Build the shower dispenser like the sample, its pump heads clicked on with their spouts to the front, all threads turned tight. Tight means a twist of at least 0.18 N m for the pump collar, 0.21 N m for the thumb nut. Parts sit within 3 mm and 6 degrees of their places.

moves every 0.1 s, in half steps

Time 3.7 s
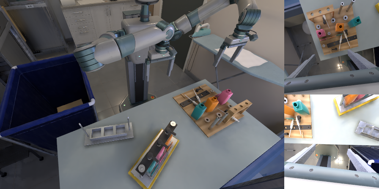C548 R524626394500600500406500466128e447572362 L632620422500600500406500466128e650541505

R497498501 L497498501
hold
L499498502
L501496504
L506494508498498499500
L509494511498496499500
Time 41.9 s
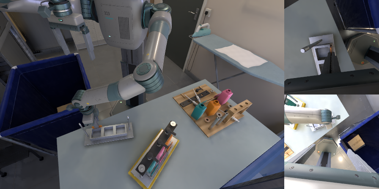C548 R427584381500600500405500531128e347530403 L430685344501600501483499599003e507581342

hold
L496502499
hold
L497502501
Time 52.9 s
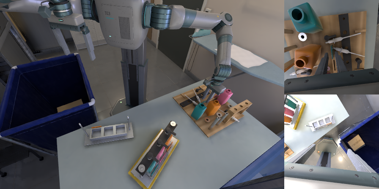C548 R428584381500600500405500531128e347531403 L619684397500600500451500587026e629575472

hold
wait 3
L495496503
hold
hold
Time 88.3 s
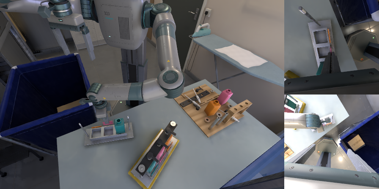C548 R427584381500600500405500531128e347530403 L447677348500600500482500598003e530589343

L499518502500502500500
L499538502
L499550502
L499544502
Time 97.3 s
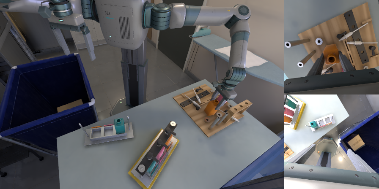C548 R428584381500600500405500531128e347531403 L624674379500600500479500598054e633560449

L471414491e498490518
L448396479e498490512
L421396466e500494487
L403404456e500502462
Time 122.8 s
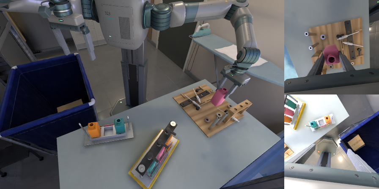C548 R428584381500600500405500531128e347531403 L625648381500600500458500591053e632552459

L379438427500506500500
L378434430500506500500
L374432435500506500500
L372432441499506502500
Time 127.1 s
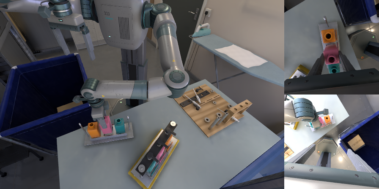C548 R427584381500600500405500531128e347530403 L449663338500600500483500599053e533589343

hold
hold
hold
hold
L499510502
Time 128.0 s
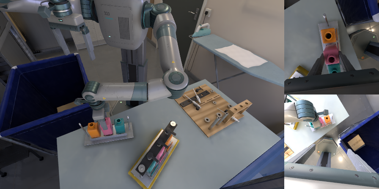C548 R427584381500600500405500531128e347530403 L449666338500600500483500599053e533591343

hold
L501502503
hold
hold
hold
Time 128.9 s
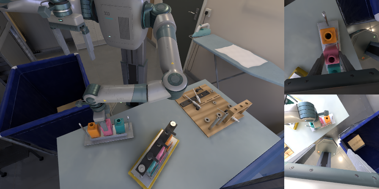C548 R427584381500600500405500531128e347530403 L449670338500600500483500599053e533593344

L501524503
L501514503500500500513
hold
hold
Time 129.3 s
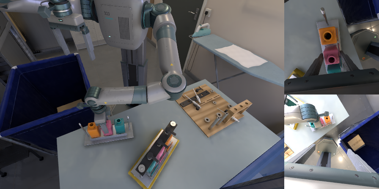C548 R427584381500600500405500531128e347530403 L449674338500600500483500599066e533595345

hold
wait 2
L501472503
L502444501
L510406501e511446485
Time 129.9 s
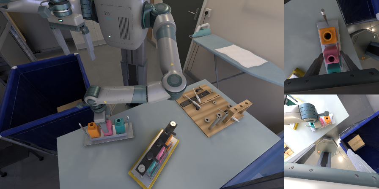C548 R427584381500600500405500531128e347530403 L449671338500600500483500599066e533593344

L524388504
L557392506
L592410507501502498474
L620432508
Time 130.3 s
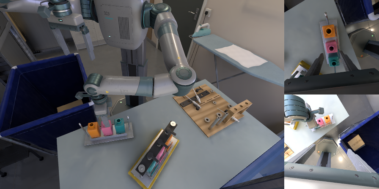C548 R427584381500600500405500531128e347530403 L454656338500600500483500599064e541584342

L636446509
L642454511502502501500
L644456511
L642458511500502500500
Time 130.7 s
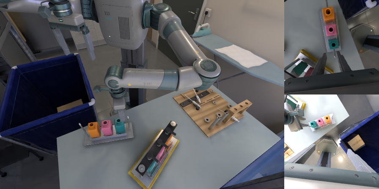C548 R427584381500600500405500531128e347530403 L477647339499600500484500599040e562579347

L642458511501502498500e632460554
L642458511
L642458511501502498500
L644462511
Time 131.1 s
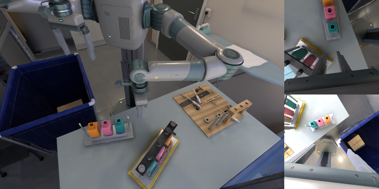C548 R427584381500600500405500531128e347530403 L497641340500600500485500599040e584573356

L644466511501502498500
L646474512501502498500
L646484512
L646492512500502500500
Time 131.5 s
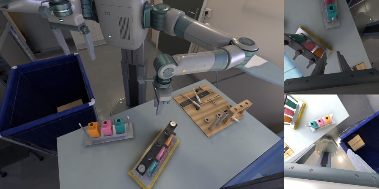C548 R428584381500600500405500531128e347530403 L523636342500600500486500599040e603569371

L646496510500502500500
L646502510
L646510512501502498500
L644522511
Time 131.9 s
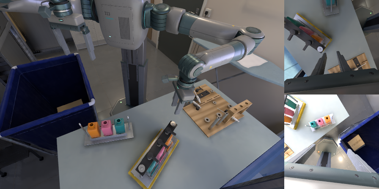C548 R428584381500600500405500531128e347530403 L546637343499600500487500599040e617565390

L642530511499502497500
L642538511
L640542510498504499500
L640546510
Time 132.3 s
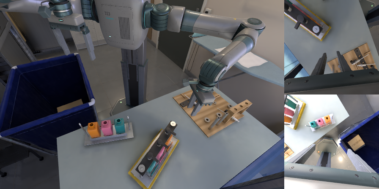C548 R428584381500600500405500531128e347530403 L569643344500600500489500599040e626561406

L639546512
L640546510
L640546510499502497500e517486552
L638544509e513492544
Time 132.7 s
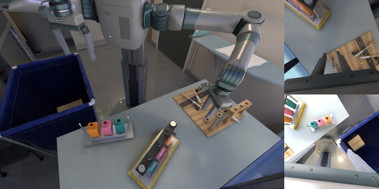C548 R428584381500600500405500531128e347530403 L591650345499600500490500599040e629558417

L633542510
L615536510
L590528508
L557516506
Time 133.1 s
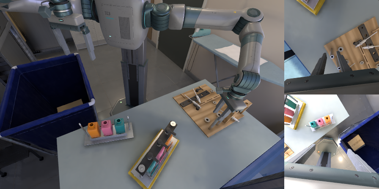C548 R428584381500600500405500531128e347530403 L610657346500600500490500600040e631557422

L528508505500502500500
hold
L501498503
hold
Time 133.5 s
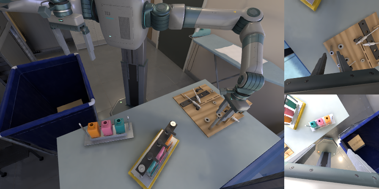C548 R427584381500600500405500531128e347530403 L614658346500600500491500600040e631557423

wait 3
L497498503
hold
hold
L497496503
hold
hold
L499510504
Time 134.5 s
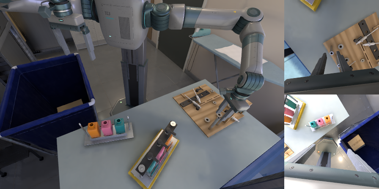C548 R428584381500600500405500531128e347530403 L614658346500600500491500600040e631557423

L499526504
L499542504
L499548502
L497546501
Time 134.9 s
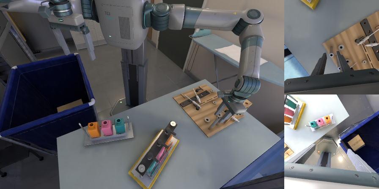C548 R428584381500600500405500531128e347530403 L614665346500600500491500600040e630557421

L497536501
L499522504
hold
hold
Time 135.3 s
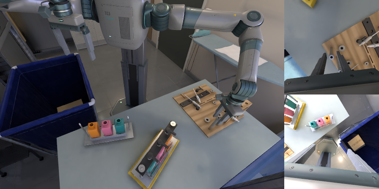C548 R428584381500600500405500531128e347530403 L614669347500600500491500600040e630558419

L499498504498498499473
hold
hold
L497498501500500500500
hold
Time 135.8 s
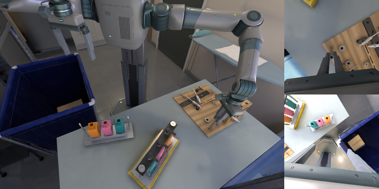C548 R428584381500600500405500531128e347530403 L614669347500600500491500600016e630558419

L497498501500500500496
hold
hold
L499472502
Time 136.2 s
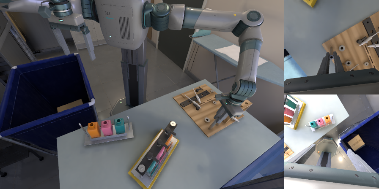C548 R428584381500600500405500531128e347530403 L614669347500600500491500600016e630558419

L499444502
L499404502
L495378503e508486539
L476368503e506494532
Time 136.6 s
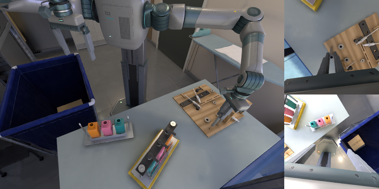C548 R428584381500600500405500531128e347530403 L613657346500600500491500600016e631556423

L453372503e504498520
L420390501
L394408501
L376424499500498500500
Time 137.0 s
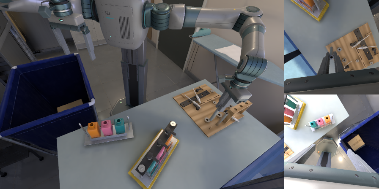C548 R428584381500600500405500531128e347530403 L603639346500600499490501600016e631556426

L369430501
L365432500
L365430500502498501500
L365430500502498501500
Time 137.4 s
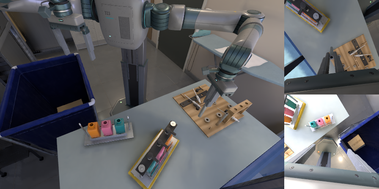C548 R427584381500600500405500531128e347530403 L583629346500600499489501599016e629557417

L365432500502496501500
L365432500
L363432499
L363434501499498502500
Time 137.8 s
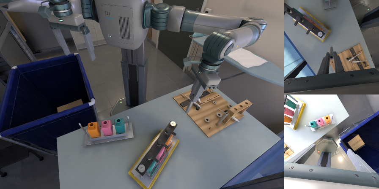C548 R428584381500600500405500531128e347530403 L559617345500600500488500599016e624560402

L363436501
Re501504498 L360448503500498500500e425502376
L356460501500498500500e415498373
L355482501500498500500
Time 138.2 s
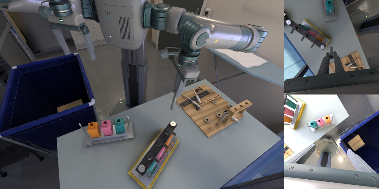C548 R428584381500600500405500531128e347530403 L537609345500600500486500599016e613561383

L351498499500498500500
L351510499
L351516499499498502500
L350518501499496502500
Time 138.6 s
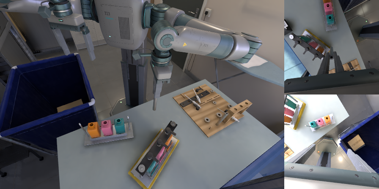C548 R427584381500600500405500531128e347530403 L514611344501600500485500599016e596562365

L350520501e372510410
L352522502
L356520501499498502500
L377520502
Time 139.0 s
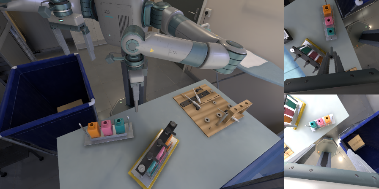C548 R427584381500600500405500531128e347529402 L491615344500600500484500599016e576564351

L403512502
L440506503
L470502503
hold
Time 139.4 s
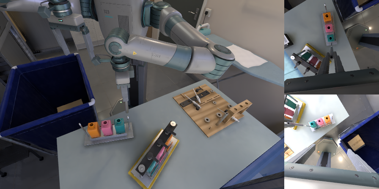C548 R427584381500600500405500531128e347529402 L481616344500600500483500599016e564565346

L497498503
hold
hold
L499516502
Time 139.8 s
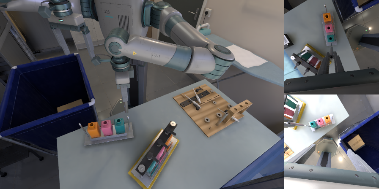C548 R427584381500600500405500531128e347529402 L480616344500600500483500599016e564565346

L500534500
L502554501
L502560501
L501552503
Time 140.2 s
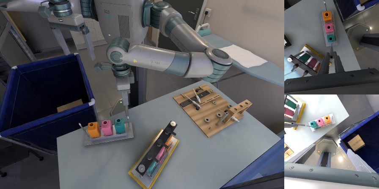C548 R427584381500600500405500531128e347529402 L481623343500600500483500599016e564569346

L501538503
L499520504
hold
hold
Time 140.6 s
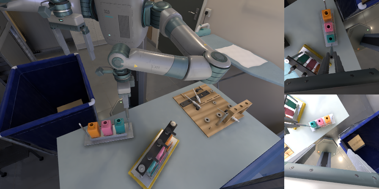C548 R427584381500600500405500531128e347529402 L481628343500600500483500599016e565572347

hold
hold
L499522502
L499548502
L499578502
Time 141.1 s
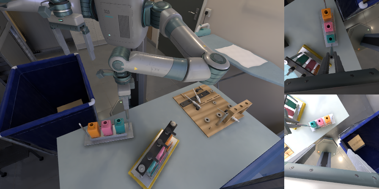C548 R427584381500600500405500531128e347529402 L481632343499600500483500599017e565574347

L501598503
L503620503501500498500
L502628501
L499616502
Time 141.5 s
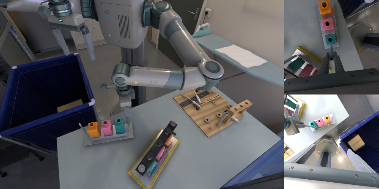C548 R427584381500600500405500531128e347530402 L481648343500600501483499599017e565583349

L499612504
L499596502
L499576502
L499548502
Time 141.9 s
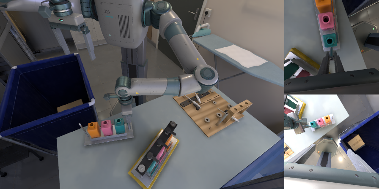C548 R428584381500600500405500531128e347529402 L481665344500600500483500599016e565591352

L499524502500500500514
hold
hold
hold
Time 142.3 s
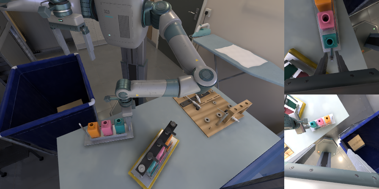C548 R427584381500600500405500531128e347529402 L481667343500600500483500599030e565593352

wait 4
L501498503
hold
hold
R479516501500506500500 L499472502
R454534498500514500500 L501442503
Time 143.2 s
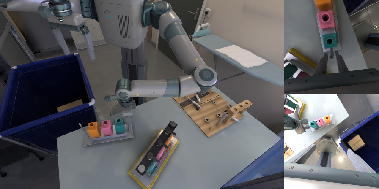C548 R427584381500600500405500531128e346530403 L481667344500600501483499599030e565593352

R423558496500522500500 L510404501
R399576492500528500500 L527384502
R385586492500532500500 L561388501
R380592492500534500500 L594404501500502500510
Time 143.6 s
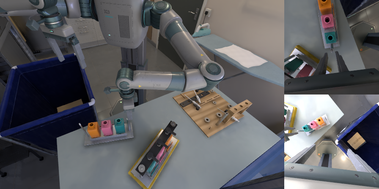C548 R413595379500600500410500544128e335539410 L485651343500600500483500599030e569585351

R379592490500536500500 L624424501
R381592490499536502500 L639436499
R379594490499536502500 L645446499501502498500
R379594490499536502500 L647454500501502498500
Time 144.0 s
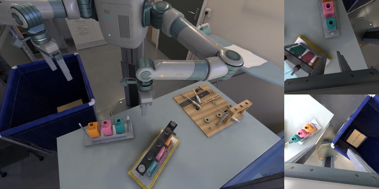C548 R397608377501600501419500558128e323550423 L502641343499600500484500599040e588576361

R377594489499536502500 L649466502
R377594489497536501500 L650480505501502498500
R377594489497536501500 L651490508
R377594489497534501500e466542571 L653496508500502500500
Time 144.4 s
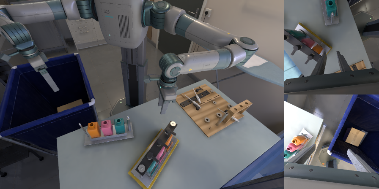C548 R375625375501600500434500575128e315559436 L529636343500600500485500599040e607570376

R377592489499534502500e474538561 L654502511500502500500
R382590489499534502500e478536554 L654510513
R398576492499530502500e484528541 L651518514500504500500
R418562494499524502500 L651528516
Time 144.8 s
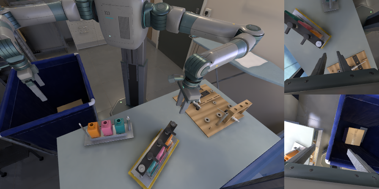C548 R359638373501600501447500585128e312565445 L550637344499600500486500599040e621565396

R448538498 L650534518
L649536520499502497500
L647538519
R497500501 L647538521
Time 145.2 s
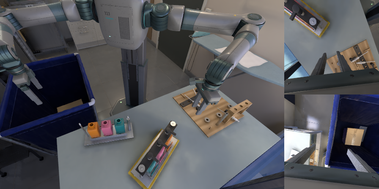C548 R350644372500600500454500589128e311567447 L576643346500600500488499599040e628559412

L647538521498502499500
L648538523e516474566
L647538525
L647538527498502499500
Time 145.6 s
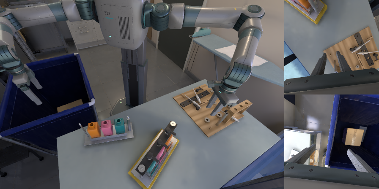C548 R350644372500600500454500589128e311567447 L600650349499600500489500599040e631553424

L644538528
L640536529501504498500
L620532525
L597524519499502497500
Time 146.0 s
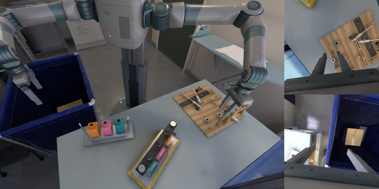C548 R350644372500600500454500589128e311567447 L619655353499600500490500600040e632551429

L561514514
hold
hold
hold
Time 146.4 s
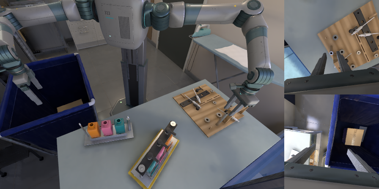C548 R350644372500600500454500589128e311567447 L629658355500600500491500600040e632550430

hold
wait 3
R498498506
L497498501
hold
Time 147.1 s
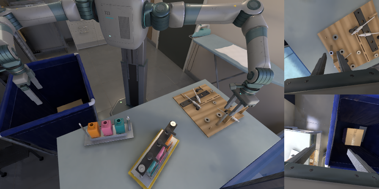C548 R350644373500600500454500589128e311566447 L629658355500600500491500600040e632550430

hold
R499498502
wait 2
L499510502
L497526501
L497540501
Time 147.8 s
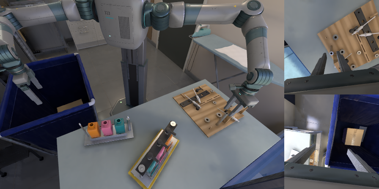C548 R350644373500600500454500589128e311566447 L629660355500600500491500600040e632551429

L497548501
L499544502
L501536503500500500500
L499522504
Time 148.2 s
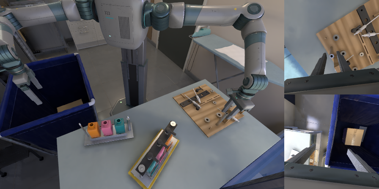C548 R350644372500600500454500589128e311566447 L629667354500600500491500600040e631553426

L499512504
hold
L499498502500500500473
hold
